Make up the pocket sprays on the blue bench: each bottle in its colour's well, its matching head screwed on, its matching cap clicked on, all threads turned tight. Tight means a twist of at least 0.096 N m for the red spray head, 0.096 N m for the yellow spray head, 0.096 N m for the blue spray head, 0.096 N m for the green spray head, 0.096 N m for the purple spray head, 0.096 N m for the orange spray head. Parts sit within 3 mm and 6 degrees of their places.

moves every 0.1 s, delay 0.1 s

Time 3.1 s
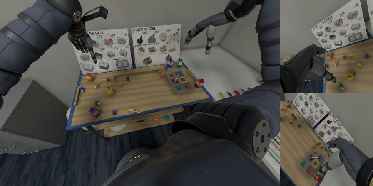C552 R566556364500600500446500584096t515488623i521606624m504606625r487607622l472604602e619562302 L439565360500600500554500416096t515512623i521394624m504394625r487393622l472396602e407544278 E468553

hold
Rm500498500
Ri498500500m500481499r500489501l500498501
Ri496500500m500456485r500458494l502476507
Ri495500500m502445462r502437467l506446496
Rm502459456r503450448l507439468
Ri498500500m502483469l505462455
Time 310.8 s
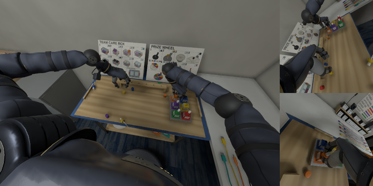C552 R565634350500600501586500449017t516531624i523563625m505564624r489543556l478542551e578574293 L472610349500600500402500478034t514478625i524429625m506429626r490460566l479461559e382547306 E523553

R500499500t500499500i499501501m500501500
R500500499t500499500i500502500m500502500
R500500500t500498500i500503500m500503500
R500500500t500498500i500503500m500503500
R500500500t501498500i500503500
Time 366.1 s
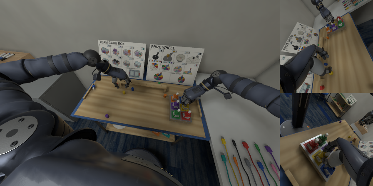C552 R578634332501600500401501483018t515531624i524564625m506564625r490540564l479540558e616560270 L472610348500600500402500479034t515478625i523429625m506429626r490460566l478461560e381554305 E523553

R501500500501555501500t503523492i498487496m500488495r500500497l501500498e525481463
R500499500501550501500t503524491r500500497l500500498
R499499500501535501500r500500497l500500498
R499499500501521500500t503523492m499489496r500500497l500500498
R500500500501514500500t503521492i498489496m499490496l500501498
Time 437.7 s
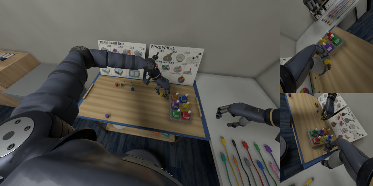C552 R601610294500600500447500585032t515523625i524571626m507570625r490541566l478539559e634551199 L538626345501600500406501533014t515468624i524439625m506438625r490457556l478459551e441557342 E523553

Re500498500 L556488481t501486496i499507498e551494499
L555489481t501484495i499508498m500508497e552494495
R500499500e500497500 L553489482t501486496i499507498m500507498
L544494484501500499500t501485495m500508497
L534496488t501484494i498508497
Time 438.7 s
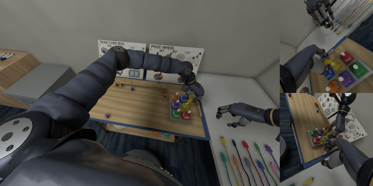C552 R601610294500600500447500585032t515523625i524571626m507570625r490541566l478539559e634550199 L577622332502600500406502533015t515468624i524439625m506439625r489457556l478458551e478556338 E523553

hold
hold
Lt501487496m500507497
hold
hold
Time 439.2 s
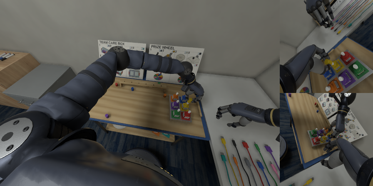C552 R601610294500600500447500585032t515523625i524571626m507570625r490541566l478539559e634550199 L577622332502600501406502533014t515468624i524439625m507438625r489457556l478458551e478556338 E523553

L499504499501500499500
L499509499503500498500
L499513499
L500513499
L500510500500503500500
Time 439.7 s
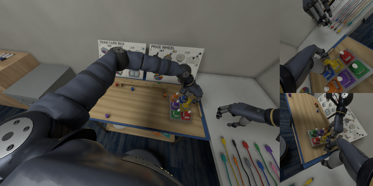C552 R601610294500600500447500585032t515523625i524571626m507570625r490541566l478539559e634550199 L577625332504600503406503533014t515468624i524439625m507438625r489457556l478458551e477557338 E523553

L500507500500506500500
L500506500500508499500
L500506500500509499500
L500507500500507500500
L499509500500506501500t501485495i499507498m499508497
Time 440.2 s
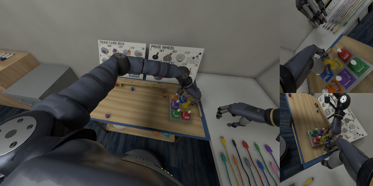C552 R601610294500600500447500585032t515523625i524571626m507570625r490541566l478539559e634550199 L578629332505600503410503543014t515468624i524439625m507439625r489457556l478458551e478563337 E523553

L499509500500504501500t501483495i498508498
L499509500t501481493i498509497m499509496
L499509500500501501500t501481494
hold
L499504500m500509497
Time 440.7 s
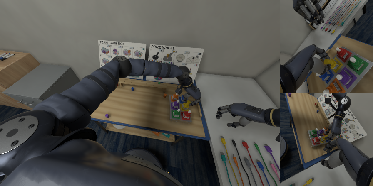C552 R601610294500600500447500585032t515523625i524571626m507570625r490541566l478539559e635550199 L578630332505600503413503549013t515468623i523439625m506439624r489457556l478458551e479566337 E523553

L499499500
L500496501
L500494500
L500494500t500487496i499506498m500506497
L500495500
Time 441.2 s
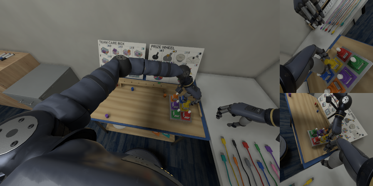C552 R601610294500600500447500585032t515523625i524571626m507570625r490541566l478539559e634550199 L577628332504600502413503549014t515468624i523439625m506439625r489457556l478458551e479564336 E523553

L500498500t500488496
hold
hold
hold
L500502500
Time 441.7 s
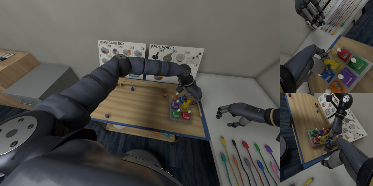C552 R601610294500600500447500585032t515523625i524571626m507570625r490541566l478539559e634550199 L577627332504600503413503549014t515468624i523438625m506439625r489457556l478458551e479564337 E523553

L500505500
L500505500
L500504500t500490497i500505499m500505498
Lt500497499i500502499m500502499
Lt500501500i500499500m500499500
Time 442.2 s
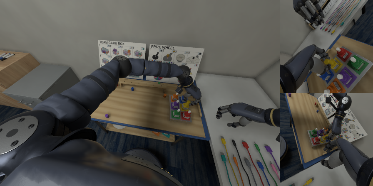C552 R601610294500600500447500585032t515523625i524571626m507570625r490541566l478539559e634550199 L577629332504600502413503549015t515468624i524438625m506439625r489457556l478458551e479565336 E523553

L499500500500501500500t500502500i499498500m500498500
L500499500t500503500i499496500m500497500
L499490500500500500500i500497500m500497500e499490502
L498480501500498500500
L492480512500494500500t500501500m500498500r500502504l501502503
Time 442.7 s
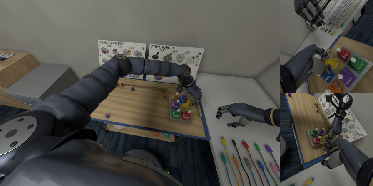C552 R601610294500600500447500585032t515523625i524571626m507570625r490541566l478539559e634550199 L577626332504600503413503549022t515472624i523434625m506435625r489457556l478458551e479564337 E523553

L484488524499489501500t500505500i500496500m500495500r500501503l501503505
L477498537499483501500t500506500i500494500m500494500r500502507l500501503
L474506545499480500500r500500504l501501505e474495508
L472509549499479500500r500500504e473494506
L472509548499478501500r500500502l501501504
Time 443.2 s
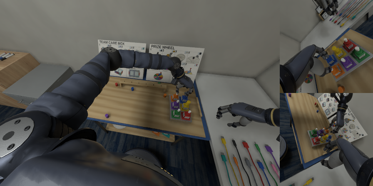C552 R601609294500600500447500585032t515523625i524571626m507570625r490541566l478539559e634550199 L567624349503600502403503524034t515477624i524428625m506428625r490459563l478460557e469558340 E523553

L472509548499478501500r500500502
L472510548499479501500m500500501
L472509548499479501500r500501501
L472509548500478501500e490497502
L473509547500479500500r500501501e492497501
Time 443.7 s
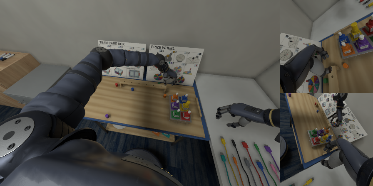C552 R601610294500600500447500585032t515523625i524571626m507570625r490541566l478539559e634550199 L552630374501600500401501484035t515478624i524428625m506428626r490459565l479461559e458559342 E523553

L475508544500480500500
L480511534500485501500
L487513523500490501500
L494513511500495500500
L499511503
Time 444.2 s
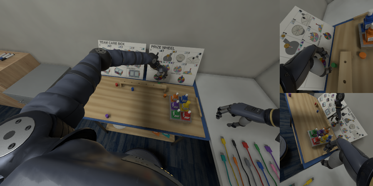C552 R601610294500600500447500585032t515523625i524571626m507570625r490541566l478539559e634550199 L542635392500600500409500458035t515478624i524428625m506428626r490460566l479461559e457560342 E523553

L500507500
hold
L500500500
hold
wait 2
L499509500
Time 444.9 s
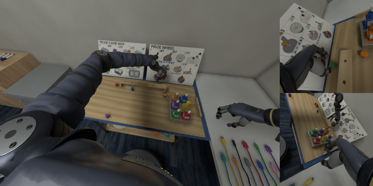C552 R601610294500600500447500585032t515523625i524571626m507570625r490541566l478539559e634550199 L541638393500600500410500457035t515478624i524428625m506428626r490460566l479461559e457562342 E523553

L499519500
L499525499
L500524500
L500518500
L500511500t500497501i500503501m500505500
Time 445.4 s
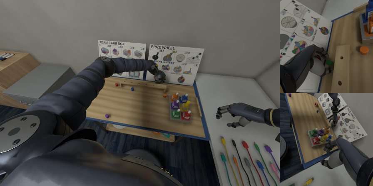C552 R601610294500600500447500585032t515523625i524571626m507570625r490541566l478539559e634550199 L541648392500600500410500457035t515478624i524428625m506428626r490460566l479461559e459569341 E523553

L500505500500499500500t500489501i500511501m500512500
L500503499t500492500i500509500m500505499
Lt500493499i500504499m500504499r500500499
Lt501487496i499506497m500508497r500500497l500499498
Lt501482494i499509497m500511496l501500497
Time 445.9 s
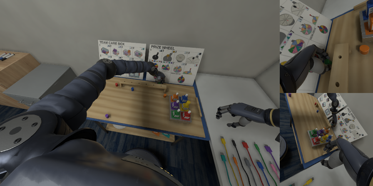C552 R601610294500600500447500585032t515523625i524571626m507570625r490541566l478539559e634550199 L541650392500600500410500457018t515469624i524437625m506436625r490460566l479461559e460571340 E523553

Lr500500497l501500497
Lr500500497l501499498
Lt501483495m499510497l501499498
L499500500500501500500t501483494m499510496r500500497l500500498
Ll500500498
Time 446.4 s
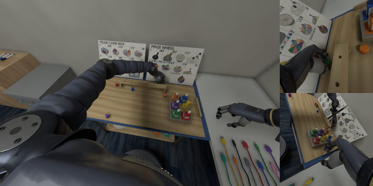C552 R601610294500600500447500585032t515523625i524571626m507570625r490541566l478539559e634550199 L541650392500600500410500457014t516467624i524439625m506438625r490460561l479460555e460571340 E523553

L500500500r500499497l500500498
Ll500499498
L500498500r500499498l500499498
L499488500e497487503
L499475498r500499499l500499499
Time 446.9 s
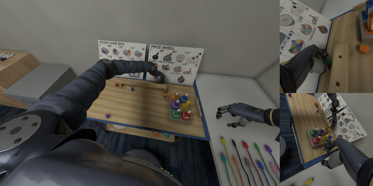C552 R601610294500600500447500585032t515523625i524571626m507570625r490541566l478539559e634550199 L541649392500600500410500457014t516467624i524438625m506438625r490459557l478459552e460571340 E523553

L501462493
L503455487
L505451480500501500500t500482494i498508497m499511495r500499499
L507454473500502501500e489461501
L508464465500503501500e492463499
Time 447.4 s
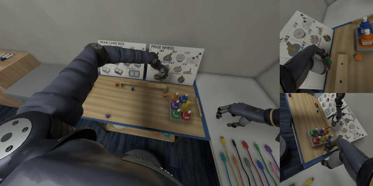C552 R601610294500600500447500585032t515523625i524571626m507570625r490541566l478539559e634550199 L543628386500600500409500458014t516467624i523438625m506438625r490458556l478458551e454555343 E523553

L510475457500504500500e496468498
L512487449500505500500
L513494445500506500500
L513500442500506500500
L513500442501506500500
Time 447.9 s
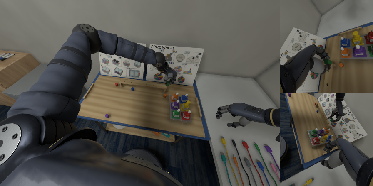C552 R601610294500600500447500585032t515523625i524571626m507570625r490541566l478539559e634550199 L549618361500600501406501466014t516467624i523439625m505438625r490458556l478458551e453539342 E523553

L514500442501507501500e516490497
L514500442500507501500e518494497
L514500442500506500500e520497497
L513501445500506500500
L510502455500505500500
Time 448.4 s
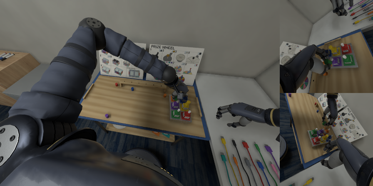C552 R601610294500600500447500585032t515523625i524571626m507570625r490541566l478539559e634550199 L556618330500600503403501477014t516467624i523439625m505438625r490458556l478458551e460535340 E523553

L507505466500504500500
L504507481
L502510493500501500500
L500507500t499482494
hold
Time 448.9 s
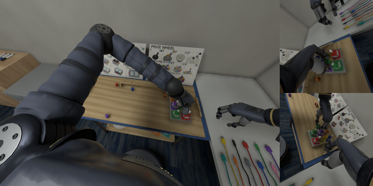C552 R601610294500600500447500585032t515523625i524571626m507570625r490541566l478539559e634550199 L559622318500600504402501482014t516467624i523439625m505438625r490458556l478458551e467539340 E523553

hold
L500500500
hold
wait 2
L500504500
L500509499501500501500
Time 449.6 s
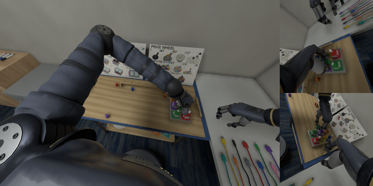C552 R601610294500600500447500585032t515523625i524571626m507570625r490541566l478539559e634550199 L559622318500600504402501482014t515467624i523439624m505438625r490458556l478458551e467540340 E523553

L500512499
L500513500
L500510500500503500500
L500506500500506499500
L500505501500508499500e502497499
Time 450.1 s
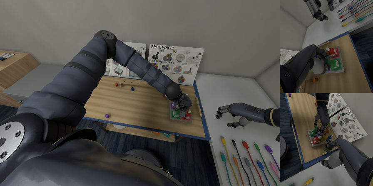C552 R601610294500600500447500585032t515523625i524571626m507570625r490541566l478539559e634550199 L559628318499600505401500485014t515467624i523439624m505438625r490458556l478458551e468544340 E523553

L500507500500508500500e503497499
L500507500500507500500e500499500
L499508500500506500500e499508501
L499509501500504501500e497511502
L499509501e497513502
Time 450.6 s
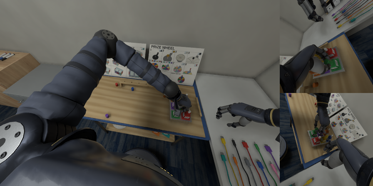C552 R601610294500600500447500585032t515523625i524571626m507570625r490541566l478539559e635550199 L559630318501600505400501498013t515468624i523439624m505439624r490458556l478458551e469543341 E523553

Le499509501
hold
L499503500
L499498500
L499496501
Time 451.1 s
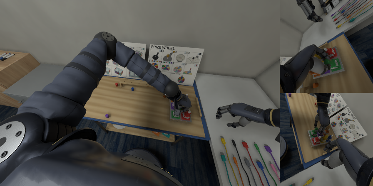C552 R601610294500600500447500585032t515523625i524571626m507570625r490541566l478539559e634550199 L559630318500600505400500498014t515468624i523439624m505439624r490458556l478458551e468545341 E523553

L499494501
L499494500500501500500
L500496499
L500498500500500500500
hold
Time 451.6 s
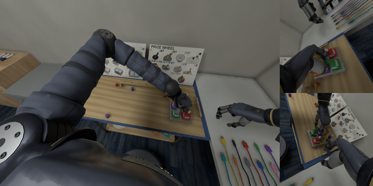C552 R601610294500600500447500585032t515523625i524571626m507570625r490541566l478539559e634550199 L559628318500600505400500499014t514468624i523439624m505439624r490458556l478458551e468543340 E523553

hold
hold
L499502500
L499505500
L500506500
L500504500t500486496i499505499m500508497
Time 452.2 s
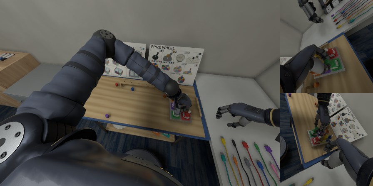C552 R601610294500600500447500585032t515523625i524571626m507570625r490541566l478539559e634550199 L559629318500600505400500499014t514468624i523439624m505439624r490458556l478458551e467544341 E523553

L500502500t500495499i500502500m500503499
Lt500501500i500499500m500499500
L500500500500501500500t500502500i500498500m500498500
L500498500t500503500i500497500m500497500
L500489499i500497500m500497500
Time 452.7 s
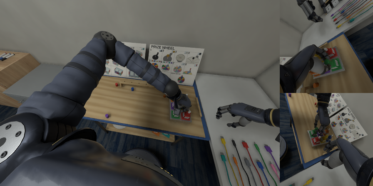C552 R601610294500600500447500585032t515523625i524571626m507570625r490541566l478539559e634550199 L559630318500600505400500499018t515470624i523438625m505437625r490458556l478458551e468544341 E523553

L496479498500499500500i500499500
L482480499500500500500t500502500i500499500m500498500r500500503l501502502
L467488500500503500500t500504500i500496500m501496500r500501504l500501503e470484502
L452497500499504500500t500506500i500494501m501494501r500500505l501502506
L444503501499505500500i500494501r500500504
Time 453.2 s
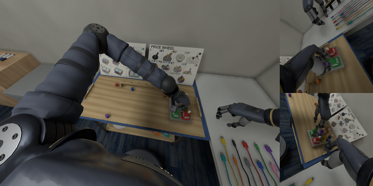C552 R601610294500600500447500585032t515523625i524571626m507570625r490541566l478539559e634550199 L552622318500600505400500501025t514473624i523434625m505433625r490458559l478460553e460538341 E523553

L440506501499505501500m500497500r500500504l500500503
L440506500499506501500l500500502
L441506499499506501500l500500502e438505490
L441506500499505500500r500501501e431519483
L440507500499505501500r500501501e427525476
